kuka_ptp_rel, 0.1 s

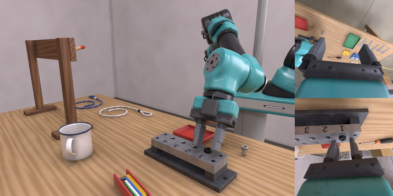R joints -22 74 55 -49 39 52, 882 57 877, 51 -1 -86, 0 100 -1, 32. L joints -11 24 93 -21 68 20, 611 269 1115, 0 0 -100, 0 100 0, 94. Camera 1326 212 1106, -78 -57 -25, -58 81 -2

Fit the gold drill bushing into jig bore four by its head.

R: PTP_REL {A1 -0.13, A2 -2.44, A3 5.17, A4 -2.62, A5 -1.71, A6 3.45}
R: GRIP(39.9)
L: PTP_REL {A1 -0.03, A2 -0.05, A3 0.06, A4 -0.01, A5 -0.01, A6 0.03}
